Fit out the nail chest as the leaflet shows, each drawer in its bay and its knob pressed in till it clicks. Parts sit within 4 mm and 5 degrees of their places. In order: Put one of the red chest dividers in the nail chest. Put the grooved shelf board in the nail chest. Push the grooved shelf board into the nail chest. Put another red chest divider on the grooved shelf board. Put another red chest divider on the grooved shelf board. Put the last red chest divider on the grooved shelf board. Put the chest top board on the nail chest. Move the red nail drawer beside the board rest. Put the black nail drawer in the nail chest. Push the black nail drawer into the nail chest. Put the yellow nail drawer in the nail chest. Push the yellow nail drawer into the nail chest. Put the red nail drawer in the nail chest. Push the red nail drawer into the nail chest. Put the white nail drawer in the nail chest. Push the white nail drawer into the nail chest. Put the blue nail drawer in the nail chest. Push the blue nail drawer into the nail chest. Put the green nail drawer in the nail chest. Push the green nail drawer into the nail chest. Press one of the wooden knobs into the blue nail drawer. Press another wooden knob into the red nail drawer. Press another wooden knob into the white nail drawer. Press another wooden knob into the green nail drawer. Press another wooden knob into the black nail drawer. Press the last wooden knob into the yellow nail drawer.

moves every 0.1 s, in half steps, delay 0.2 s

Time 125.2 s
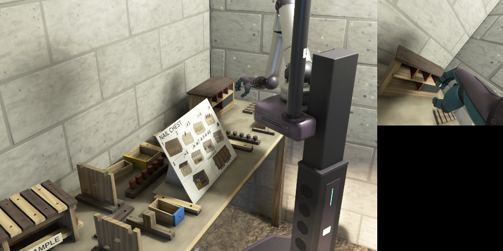C526 R562690739471584545459446574027t515526625i524568625m506569625r490540566l479539559e605575695

B484558500
B486552500
B487543500
B490533500
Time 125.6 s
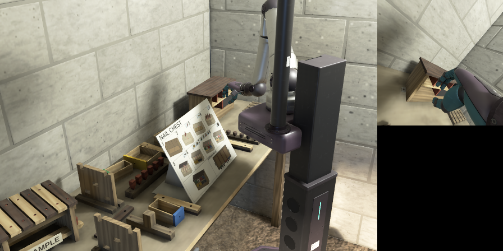C526 R544690718471584546459446574027t515526625i524568625m506569625r490540566l479539559e587575674

B494522500
B497510500
hold
hold
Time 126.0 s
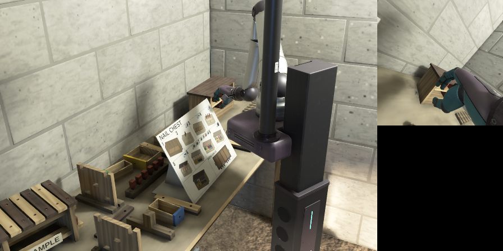C526 R533690706471584546459446574027t515526625i524568625m506569625r490540566l479539559e577575663

hold
hold
hold
hold
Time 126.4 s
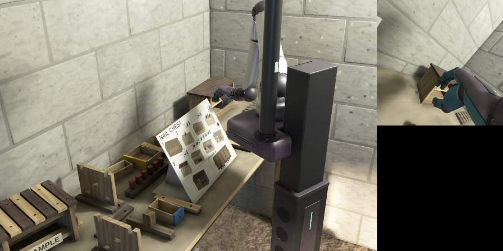C526 R533690707471584545459446574027t515526625i524568625m506569625r490540566l479539559e576575662

hold
R484480485498504499500
R465460474496510499500
R440432455494518500500
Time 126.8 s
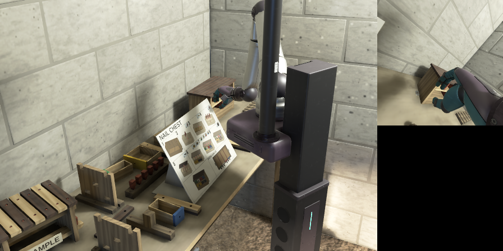C526 R533690706471584545459446574027t515526625i524568625m506569625r490540566l479539559e576575662

R424414443492524499500
R411400431490528498500
R403392424488530498500
R396390419488530498500
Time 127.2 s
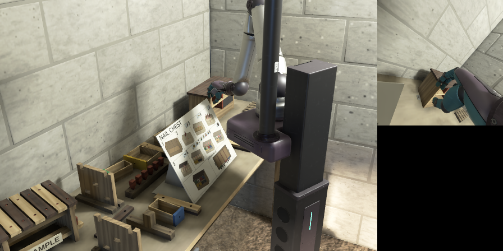C526 R524679700476586545467449579027t515526625i524568625m506569625r490540566l479539559e570566653

R391396415487532499500
R383418410487532499500
R375444402485532501500e456490447
R370472398485532501500
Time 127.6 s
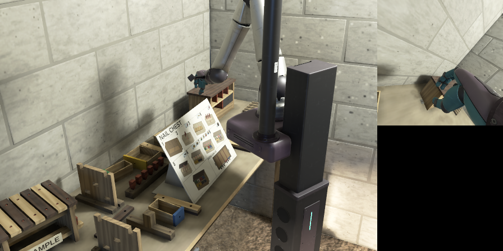C526 R507662688484589544480454586027t515526625i524568625m506569625r490540566l479539559e561552630

R369488396485532501500
R369498396485532501500
R369504396485532501500
R372524399486534503500
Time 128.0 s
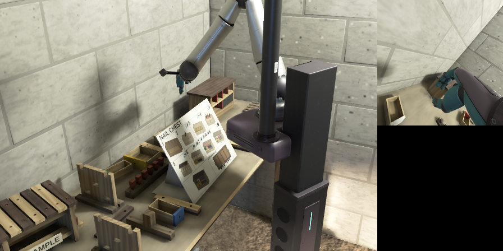C526 R485657672491591539496460592027t515526625i524568625m506569625r490540566l479539559e552552624

R380550404486534503500
R395584416488534504500
R410612429488532504500
R421630437489532506500
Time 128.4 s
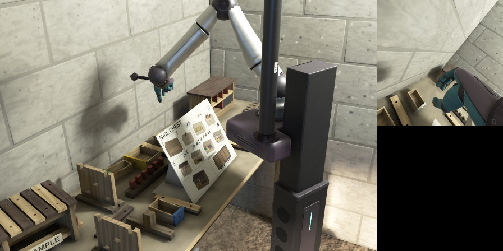C526 R464662656496594533514468594027t515526625i524568625m506569625r490540566l479539559e533562626

R426636441489530506500
R427638444491530507500
R429638445489530506500
R432632448491528507500
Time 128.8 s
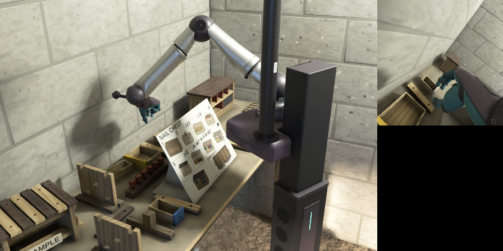C526 R452679647499596528530473592027t515526625i524568625m506569625r490540566l479539559e512581626

R439620453491526507500
R451598462493522506500
R465574469494516504500
R479544481497510503500
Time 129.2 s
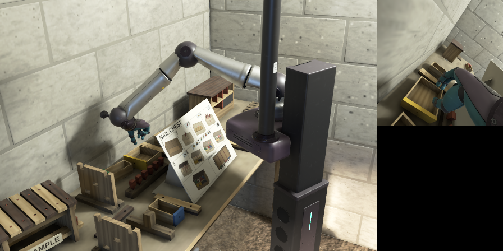C526 R439703637500597522546480586027t515526625i524568625m506569625r490540566l479539559e498604621

hold
hold
hold
hold
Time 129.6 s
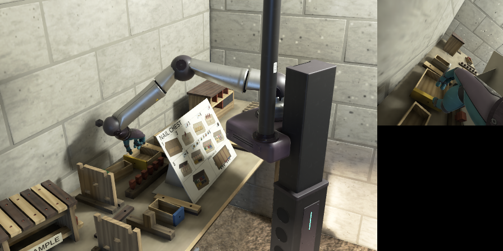C526 R435711634500598521552482584027t515526625i524568625m506569625r490540566l479539559e494616617

hold
hold
R504498501
R504496501
hold
R504496501
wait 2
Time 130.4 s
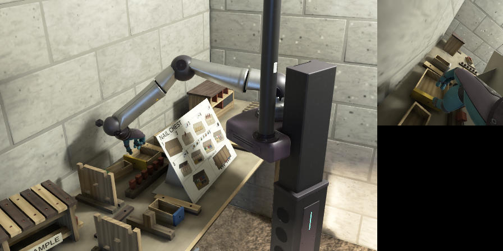C526 R435711635500598520552482584027t515526625i524568625m506569625r490540566l479539559e494616618

R504518500t500503500i499498500m500499500
R504536500t501509498i499495499m500496499r500500499l500500499
R504554500t500503500i500498500m500499500r499500500l501500500
R504558500499502502500t500509498i500495499m500495499r500500499l500500499
R504556500t499500500i500499500m500499500r500500501l500500501
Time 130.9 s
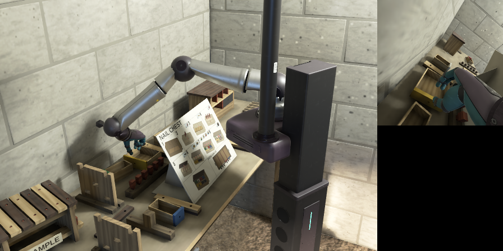C526 R436713635500598520552482584022t515529624i523566625m506567625r490540566l478539559e494617617

R504548500t500506498i499496499m500496499r500500499l500501499
R502530501500500500500t500494501i500502501m501501501r500500501l500500501
hold
hold
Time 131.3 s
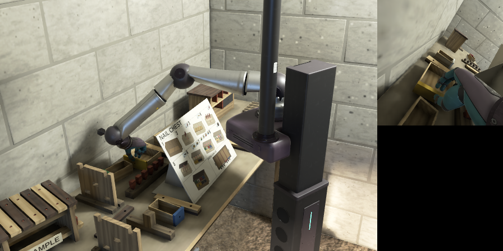C526 R436721635500598520553483583015t515534623i523563625m506564625r490540566l478539559e493625617

R503500499t500503501i500495500m500495500
hold
Rt500505500i500494500m500495500
Rt500505500i500494500m500495500
